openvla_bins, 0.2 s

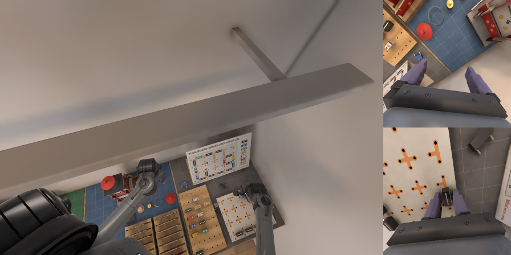R 330 419 889, 0 49 87, -31 -83 46, 30. L -194 277 799, 0 49 87, -84 -47 27, 94. Base. Camera 1020, 0 -49 -87

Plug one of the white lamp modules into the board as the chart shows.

125 120 112 128 128 128 81 128 128 128 128 128 128 255 128 128 128
